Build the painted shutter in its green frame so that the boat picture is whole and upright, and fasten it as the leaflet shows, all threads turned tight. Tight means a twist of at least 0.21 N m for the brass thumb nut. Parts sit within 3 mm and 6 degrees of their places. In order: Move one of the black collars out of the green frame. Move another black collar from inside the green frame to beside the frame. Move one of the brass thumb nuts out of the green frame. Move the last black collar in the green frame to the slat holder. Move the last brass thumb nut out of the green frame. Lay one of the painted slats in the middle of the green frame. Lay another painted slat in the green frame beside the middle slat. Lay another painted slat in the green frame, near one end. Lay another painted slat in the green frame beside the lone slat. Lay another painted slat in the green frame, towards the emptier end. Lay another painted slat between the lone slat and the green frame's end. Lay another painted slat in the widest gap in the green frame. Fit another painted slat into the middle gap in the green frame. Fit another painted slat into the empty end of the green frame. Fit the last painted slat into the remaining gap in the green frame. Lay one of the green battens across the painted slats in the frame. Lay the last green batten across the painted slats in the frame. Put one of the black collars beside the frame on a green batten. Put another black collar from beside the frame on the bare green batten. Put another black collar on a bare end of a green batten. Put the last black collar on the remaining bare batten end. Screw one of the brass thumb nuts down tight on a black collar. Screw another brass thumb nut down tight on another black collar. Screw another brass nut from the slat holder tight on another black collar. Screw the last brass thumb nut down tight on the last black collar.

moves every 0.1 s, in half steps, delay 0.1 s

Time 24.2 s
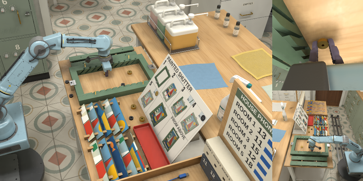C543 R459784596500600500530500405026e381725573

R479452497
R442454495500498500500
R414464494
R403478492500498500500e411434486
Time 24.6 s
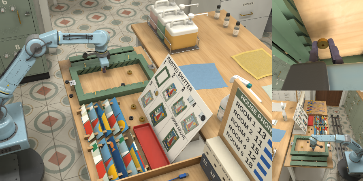C543 R451774596500600500531500405026e371715570

R401492490
R399496490
R401498490498498500500
R399500490
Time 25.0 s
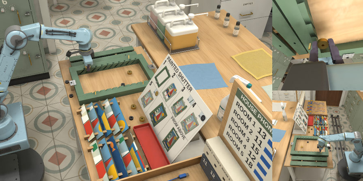C543 R430772593501600500532500405026e352703564

R399500490500498502500
R401500490500498502500
R418510493
R445528497
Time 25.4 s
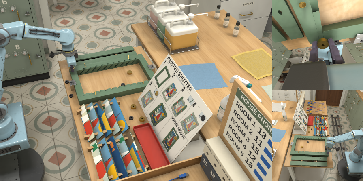C543 R408773592500600500533500406026e338696554

R473542498
R492548499
R500540500
R500524500
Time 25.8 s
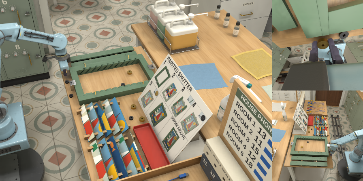C543 R402780591500600500533500406026e337696554

R500508500
hold
hold
hold
R500500500500498500510
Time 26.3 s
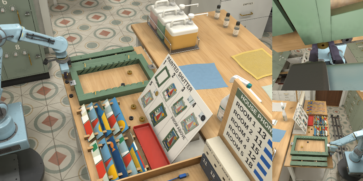C543 R403784591500600500533500406026e338696555

R500500500500498500508
hold
hold
R500488502
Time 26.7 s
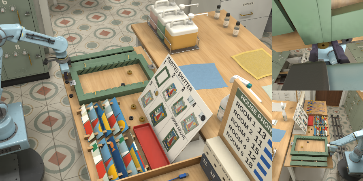C543 R403784591500600500534500406034e338696555

R499464504
R514450500500500498500
R545452491501502496500
R576466483501502496500
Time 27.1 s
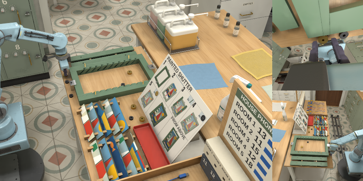C543 R405776591501600500534500406034e338696554

R596484478501500496500
R608498476503500493500
R608502476503500491500
R610500476503500491500e568534529
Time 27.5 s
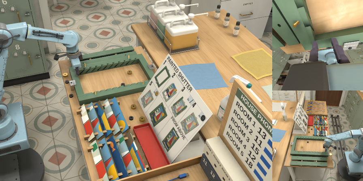C543 R426772586505600502534500406034e351701560

R610500476503500491500
R608500476503502491500
R611500474505502491500
R608502476505500491500
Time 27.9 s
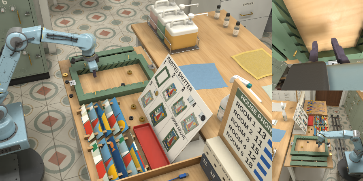C543 R448772582510599503533499406034e363708563

R608504476503500491500
R606510479503500493500
R600520478503502493500
R582526481503502493500
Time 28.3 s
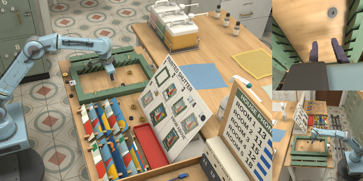C543 R471773576515599505533500406034e382720562

R551526490
R528518495501500496500
hold
hold
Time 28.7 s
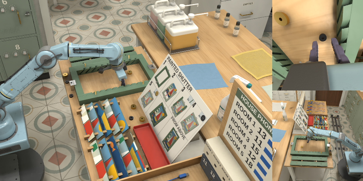C543 R484779573519598506533500406034e393731560

hold
R500502500
hold
hold
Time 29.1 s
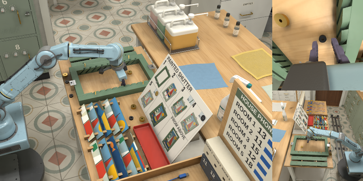C543 R484779573519598506533500405034e393731560

hold
R500518500500500502497
R502532498498500502500
R504528497
R502512498
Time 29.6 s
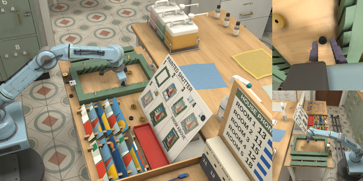C543 R484783573518598506533499405031e394732561

hold
hold
hold
R500500500500500500469
hold
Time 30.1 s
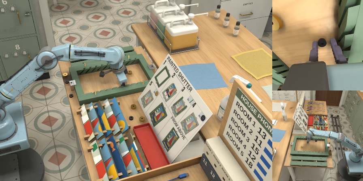C543 R484784573518598506533499405031e394732560

hold
hold
hold
hold
